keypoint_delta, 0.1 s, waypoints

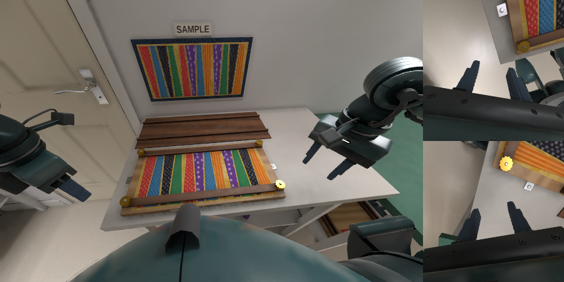R 273 296 206, -1 100 0, -63 0 78, 50. L -303 296 144, 1 100 1, 91 -1 -41, 50. Base. Head -8 45. Camera 416, 0 71 71, 100 0 0

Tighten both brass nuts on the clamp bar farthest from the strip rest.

R513501502502500500502500500 L487501499498500500498500500 B500500500 E500498
